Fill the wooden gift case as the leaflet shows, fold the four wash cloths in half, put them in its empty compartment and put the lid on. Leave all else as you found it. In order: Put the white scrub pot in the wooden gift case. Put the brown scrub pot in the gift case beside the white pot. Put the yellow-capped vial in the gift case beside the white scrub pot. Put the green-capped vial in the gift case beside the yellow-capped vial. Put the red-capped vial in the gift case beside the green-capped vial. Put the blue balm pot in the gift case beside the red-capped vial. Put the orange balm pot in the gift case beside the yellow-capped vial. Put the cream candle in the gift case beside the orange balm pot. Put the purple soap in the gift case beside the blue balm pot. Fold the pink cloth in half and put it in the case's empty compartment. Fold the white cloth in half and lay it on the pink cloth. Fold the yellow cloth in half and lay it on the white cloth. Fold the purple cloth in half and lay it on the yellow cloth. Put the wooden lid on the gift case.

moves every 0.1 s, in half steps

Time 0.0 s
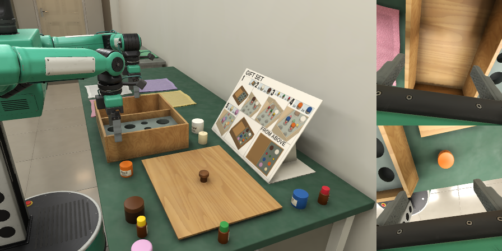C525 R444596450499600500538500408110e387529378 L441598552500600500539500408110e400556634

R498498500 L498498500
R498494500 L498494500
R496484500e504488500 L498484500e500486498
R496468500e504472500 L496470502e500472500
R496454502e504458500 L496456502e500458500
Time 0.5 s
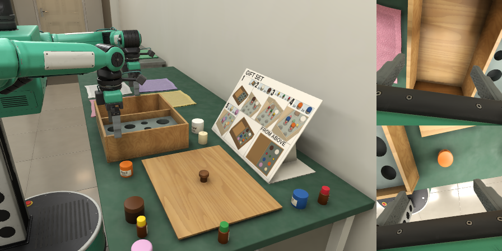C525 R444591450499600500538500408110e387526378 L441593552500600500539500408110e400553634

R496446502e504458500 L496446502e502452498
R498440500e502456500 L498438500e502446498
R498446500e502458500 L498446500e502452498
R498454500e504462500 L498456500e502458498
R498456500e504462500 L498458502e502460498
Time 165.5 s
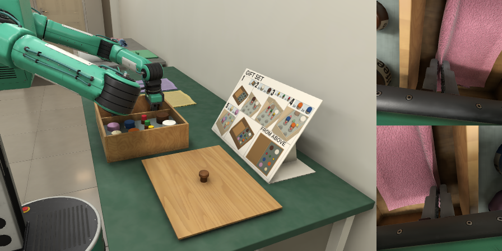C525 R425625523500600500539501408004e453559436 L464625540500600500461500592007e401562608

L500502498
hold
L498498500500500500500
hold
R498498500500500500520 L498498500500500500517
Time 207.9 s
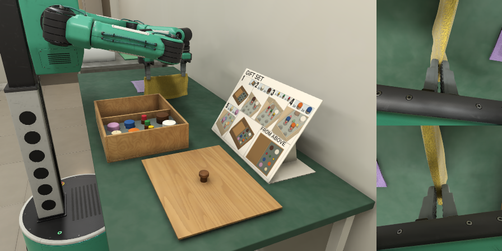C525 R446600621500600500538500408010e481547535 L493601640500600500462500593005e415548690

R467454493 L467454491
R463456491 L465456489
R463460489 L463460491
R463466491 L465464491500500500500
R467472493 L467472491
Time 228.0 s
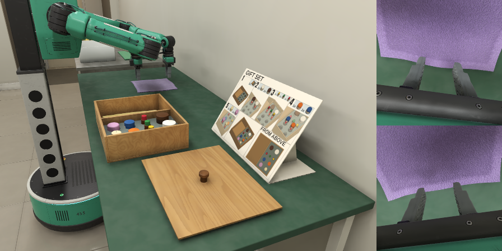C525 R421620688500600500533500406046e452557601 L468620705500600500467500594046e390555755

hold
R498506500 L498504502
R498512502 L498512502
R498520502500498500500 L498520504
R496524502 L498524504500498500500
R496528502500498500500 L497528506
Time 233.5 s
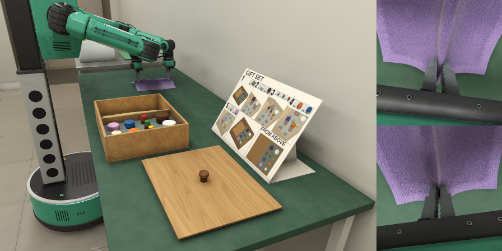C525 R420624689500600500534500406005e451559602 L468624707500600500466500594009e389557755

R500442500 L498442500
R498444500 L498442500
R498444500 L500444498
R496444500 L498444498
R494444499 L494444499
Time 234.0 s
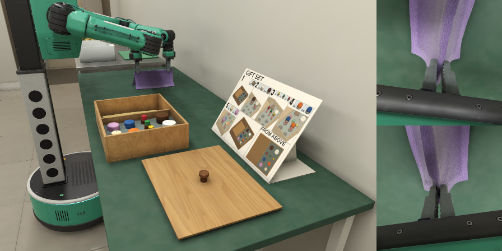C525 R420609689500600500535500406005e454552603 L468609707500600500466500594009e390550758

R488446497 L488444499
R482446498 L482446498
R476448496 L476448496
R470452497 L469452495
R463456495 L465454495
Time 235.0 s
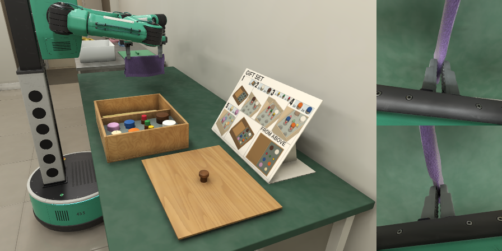C525 R407587687500600500535500406005e455542609 L455588705500600500466500594009e385541767

R486484497 L486486497
R490490499 L492492497
R496496498
hold
hold
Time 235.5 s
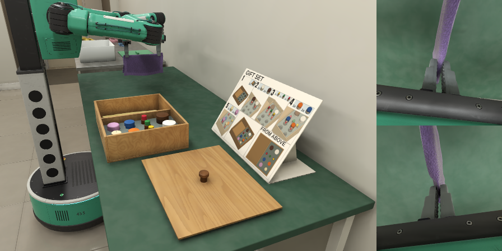C525 R406586687500600500535500406005e455541610 L453586705500600500466500594009e385541767

hold
hold
hold
hold
hold
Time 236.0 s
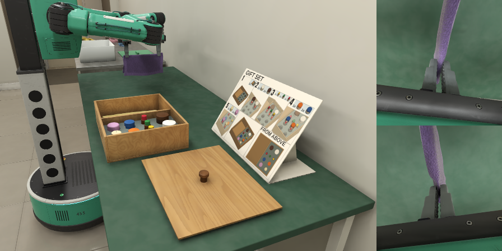C525 R406586687500600500535500406005e455541610 L453586705500600500466500594009e385541767

B499499500
B497494500
L498498496 B494486500
B489476500
L499496490502500500500 B485468500
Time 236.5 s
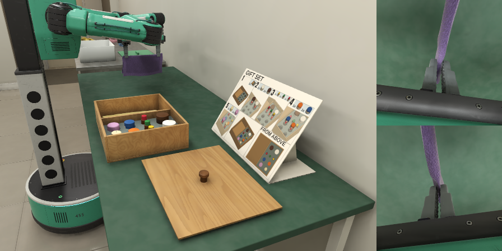C525 R405586682500600500535500406005e454541604 L453586700500600499465501594009e385541761

L499496492 B481460500
B479453500
B476447500
B473443500
B471439500
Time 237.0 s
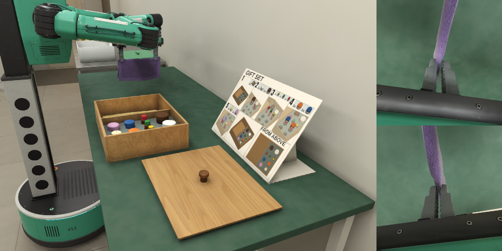C525 R404586654500600500535500406005e453541576 L452586671500600500465500594009e384541734

B470436500
B470434500
B470435499
B470436500
B471438500
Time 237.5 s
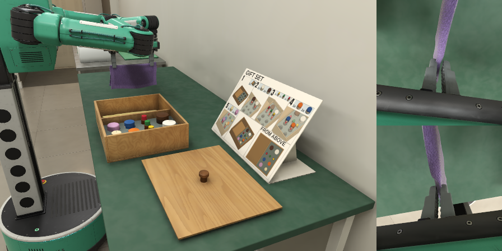C525 R403586616500600500535500406005e451541539 L450586634500600500466500594009e382541697

B473441500
B476447500
B478453500
B481460500
B484467500
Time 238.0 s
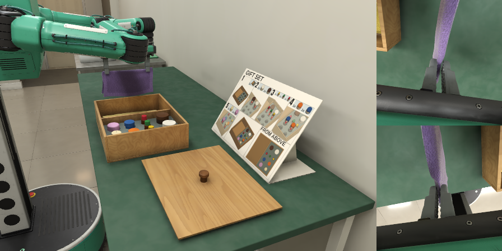C525 R402586587500600501535501406005e450541510 L449586604500600500466500594009e381541667

B489475500
B493484499
B497493500
hold
hold
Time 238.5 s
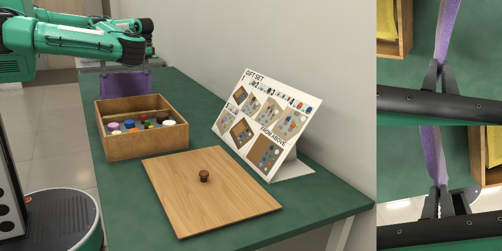C525 R401586579500600500535501406005e450541502 L449586596500600500465500594009e381541659

hold
hold
hold
hold
hold
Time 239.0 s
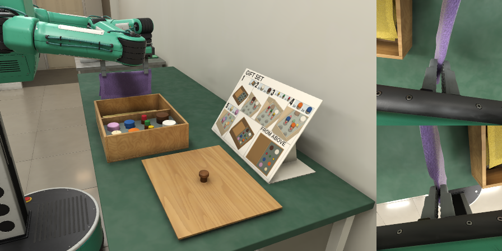C525 R401586579500600500535500406005e450541502 L448586596500600500465500594009e381541659

hold
hold
hold
hold
hold
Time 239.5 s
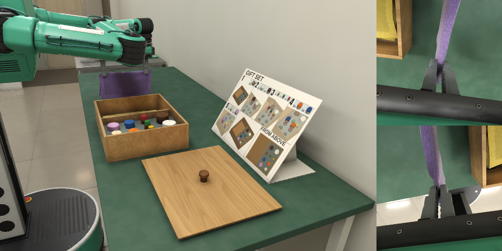C525 R401586579500600500535500406005e450541502 L448586597500600500465500594009e381541659

hold
hold
hold
hold
hold
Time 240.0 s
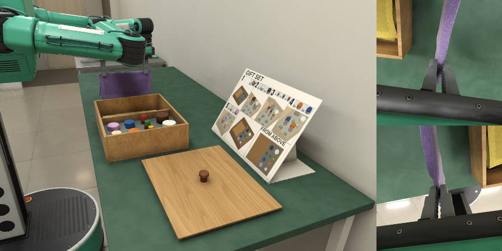C525 R401586579500600500535500406005e450541502 L448586597500600500465500594009e381541659

hold
hold
hold
hold
hold
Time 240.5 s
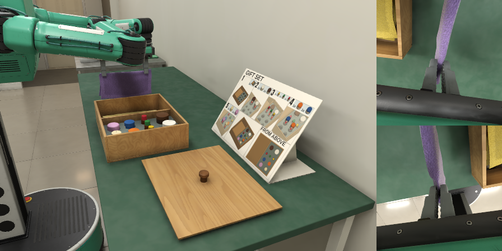C525 R401586579500600500535500406005e450541502 L448586597500600500465500594009e381541659

hold
R501498490 L501498492
R504496482 L505496484
R508496473500498500500 L508494473500498500500
R511496467 L509494467
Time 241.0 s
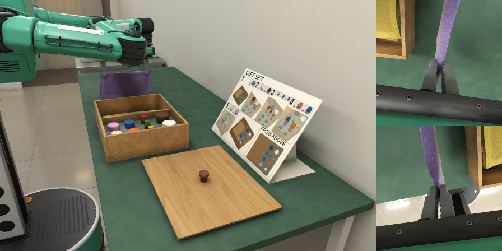C525 R402585576500600500535500406005e451541498 L450586594500600500465500594009e382541657

R513494461500498500500 L511494461500498500500
R514494457500498500500 L512494459
R514494455 L514492457500498498500
R514494457498498500500 L514492459500498498500
R514496457 L514494459500496498500
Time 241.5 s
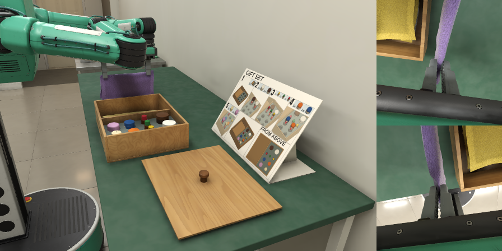C525 R406584565500600500537500407005e453540487 L453584584500600500463500593008e388540649

R514496457500496500500 L512498459
R514500457 L512502459500498500500
R514502457 L512506459500498500500
R514508459 L513510461
R513512461498498498500 L513514463
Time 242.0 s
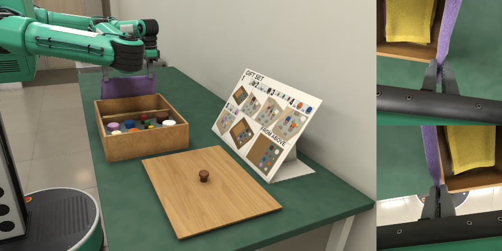C525 R411585554500600500538500408005e453540473 L457586573500600500461500592008e394540640

R513518463 L511520465
R511522463 L509524465
R511526465 L509526469
R511528467500500500500 L509526469
R511528467 L510526471
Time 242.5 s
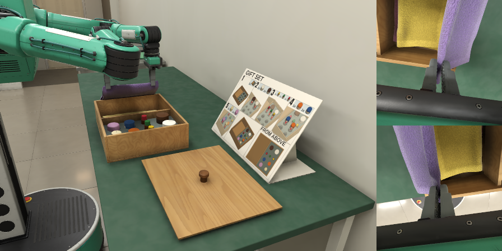C525 R414591545500600500539500408005e451543461 L461592564500600500461500592008e397543632

R509528469 L510528471
R509530469 L510528471
R510532471 L508530473
R508534471 L508530473
R508532473 L508532475
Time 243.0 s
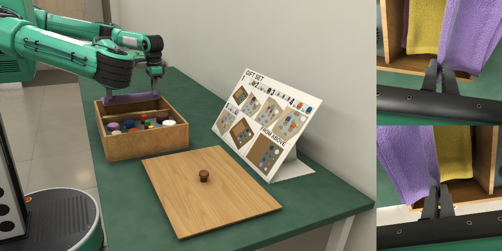C525 R417600537500600500539500408005e448546450 L464601556500600500461500592008e399547624

R508532473 L506532475
R508534473 L506530475
R510534473 L508530475
R508532473 L508530475
R508530475 L506530475
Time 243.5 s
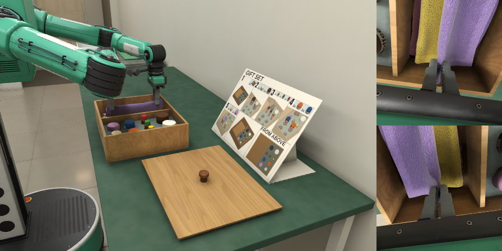C525 R420609530500600500539500408005e444549441 L467609550500600500461500592008e401550615

R506528477 L506526477
R506524481 L504522482
R505520484 L503518486
R503516488 L503514488
R501510492 L501508492
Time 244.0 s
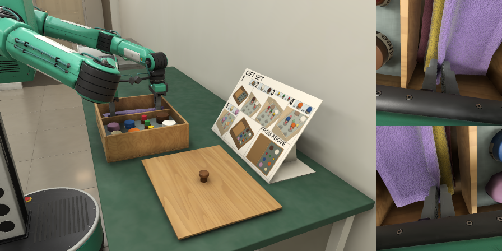C525 R422615525500600500539500408005e440551435 L468616545500600500461500592008e401553609

R500504496 L500504496
L498500500
hold
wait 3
L496496502
R496498502
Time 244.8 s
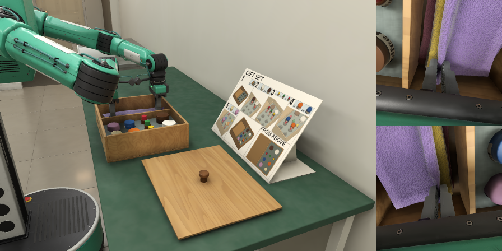C525 R422616524500600500539500408005e440551434 L469616544500600500461500592008e401553608

hold
hold
hold
R498498500500500500525 L498498500500500500521
hold
hold
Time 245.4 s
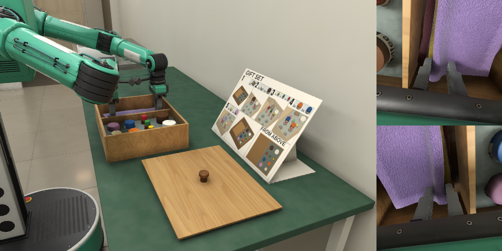C525 R422616524500600500538500408030e440551434 L469616544500600500461500592030e401553608

hold
L496498502
hold
hold
hold
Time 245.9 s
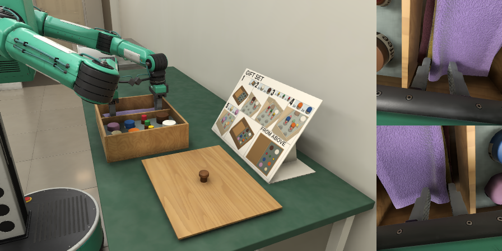C525 R422616524500600500539500408030e440551435 L469616544500600500461500592029e401553608

R496484500 L498482500
R496466500 L498466500
R498448502 L498448502
R498440502 L496440502
R498434502 L496434502
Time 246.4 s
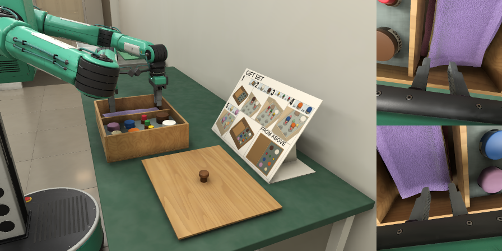C525 R422605524500600500539500408030e441547434 L469605545500600500461500592029e402549610

R496432500 L498432500
R496438500 L498438500
R498448500 L498446500
R498460502 L496460502
R498470502e504482502 L496470502
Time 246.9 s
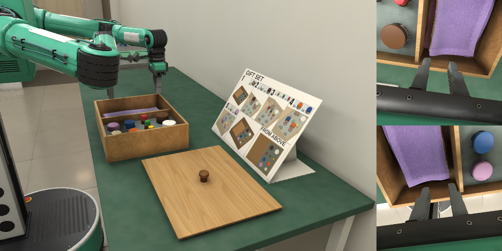C525 R422592524500600500539500408030e443540434 L468592544500600500461500592029e403541611

R496484500e502488500 L496484502
Re500496500 L498492500
hold
hold
R513498489500504500500 L493498511
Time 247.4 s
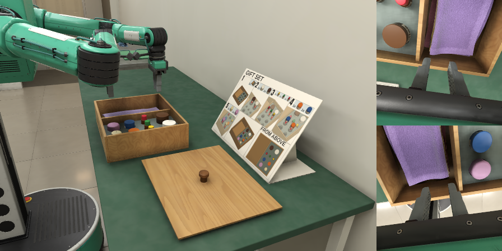C525 R422591524500600500539500408030e443539435 L469591544500600500461500592029e404540611

R530498473500508500503 L490496521
R546500454500512500500 L487496531
R555500443500514498503 L485494535
R566500432500518498500 L482494544
R574500427500518500503 L480494546
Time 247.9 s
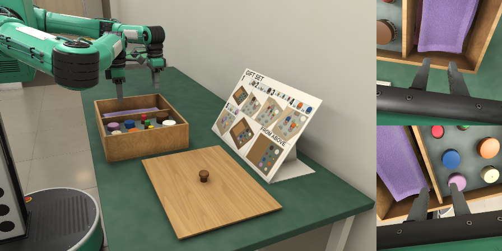C525 R437591510500600500526500404038e434536420 L465590553500600500461500592029e402541620

R578500425500520500500 L480494550
R578498425500520498500 L480494548
R578498425500520498500e460482455 L480494550e485508539
R578500425498520498505e467486465 L480494548
R578500423498520498500e471490472 L480494550
